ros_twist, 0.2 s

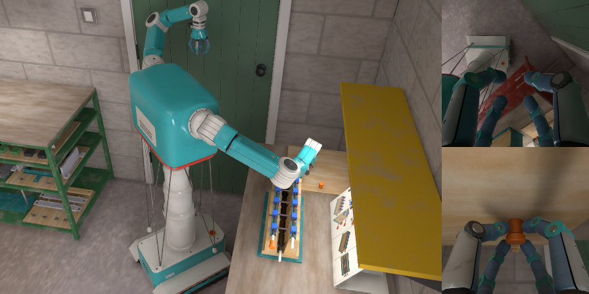R 550 -309 36, 40 43 -81, -12 90 41, 23, tips 0 -18 123, 20 0 123, 0 18 124, -18 0 123. L 313 302 413, 0 0 -100, 70 71 0, 34, tips 0 23 123, 24 0 123, 0 -24 123, -24 0 124. Base. Camera -604 -1326 1287, 43 66 -62, 84 -53 1

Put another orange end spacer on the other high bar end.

right_twist: {linear: {x: 0.000, y: 0.000, z: 0.000}, angular: {x: 0.00, y: 0.00, z: 0.00}}
right_gripper: {position: 0.004}
right_thumb: {thumb_x: 0.000, thumb_y: 0.014, thumb_z: 0.000}
right_index: {index_x: -0.015, index_y: 0.000, index_z: 0.000}
right_middle: {middle_x: 0.000, middle_y: -0.016, middle_z: 0.001}
right_ring: {ring_x: 0.017, ring_y: 0.000, ring_z: 0.001}
left_twist: {linear: {x: 0.000, y: 0.000, z: 0.000}, angular: {x: 0.00, y: 0.00, z: 0.00}}
left_gripper: {position: 0.033}
left_thumb: {thumb_x: 0.000, thumb_y: 0.000, thumb_z: 0.000}
left_index: {index_x: 0.000, index_y: 0.000, index_z: 0.000}
left_middle: {middle_x: 0.000, middle_y: 0.000, middle_z: 0.000}
left_ring: {ring_x: 0.000, ring_y: 0.000, ring_z: 0.000}
cmd_vel: {linear: {x: 0.000, y: 0.000}, angular: {z: 0.00}}
